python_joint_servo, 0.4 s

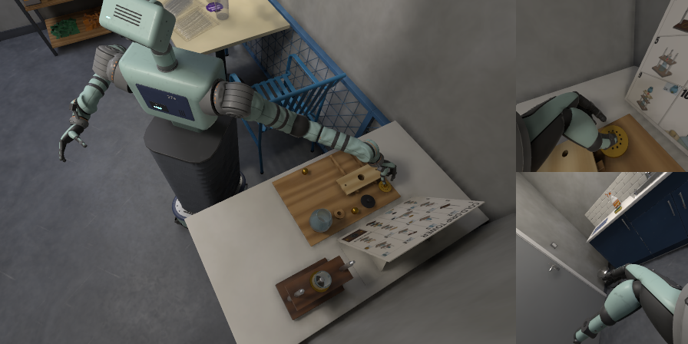R joints -46 37 17 139 67 -16 82, 296 -334 198, 67 73 -10, 69 -67 -27, 81, tips 13 -10 103, 18 89 104, 3 90 105. L joints -24 40 76 54 36 -49 79, -67 882 62, 42 39 -82, 68 -73 0, 15, tips 12 -20 105, 13 -59 105, 6 -37 62. Torso joints 292. Base. Camera 628 492 1115, -46 -13 -88, -31 95 3
right.servo_j([-0.808, 0.641, 0.288, 2.428, 1.168, -0.285, 1.433])
right.gripper.move(0.081)
right.move_thumb(0.013, -0.010, 0.103)
right.move_index(0.018, 0.089, 0.104)
right.move_middle(0.003, 0.090, 0.105)
left.servo_j([-0.412, 0.698, 1.322, 0.949, 0.631, -0.852, 1.374])
left.gripper.move(0.015)
left.move_thumb(0.012, -0.020, 0.105)
left.move_index(0.013, -0.059, 0.105)
left.move_middle(0.006, -0.037, 0.062)
torso.move(0.292)
base.move(0.000, 0.000, 0.000)

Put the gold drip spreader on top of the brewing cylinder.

left.servo_j([-0.408, 0.702, 1.321, 0.947, 0.628, -0.856, 1.378])
left.gripper.move(0.016)
left.move_index(0.012, -0.058, 0.105)
left.move_middle(0.005, -0.037, 0.062)
